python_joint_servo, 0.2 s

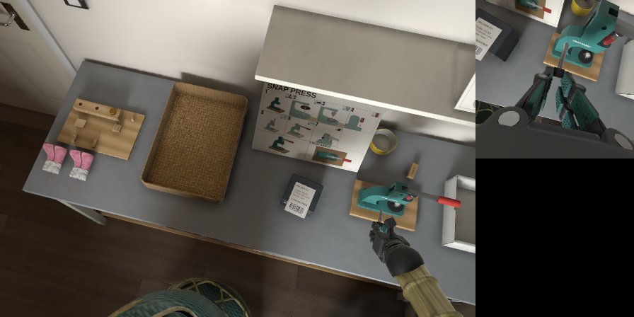R joints 156 45 13 128 94 26 37, 667 -282 210, 46 21 -86, 42 -91 0, 16. Torso joints 630. Base. Camera 239 -36 1370, 29 20 -94, 59 -80 1
arm.servo_j([2.716, 0.782, 0.227, 2.232, 1.638, 0.454, 0.654])
arm.gripper.move(0.016)
torso.move(0.630)
base.move(0.000, 0.000, 0.000)

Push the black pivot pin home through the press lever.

arm.servo_j([2.704, 0.784, 0.242, 2.208, 1.701, 0.485, 0.601])
arm.gripper.move(0.000)
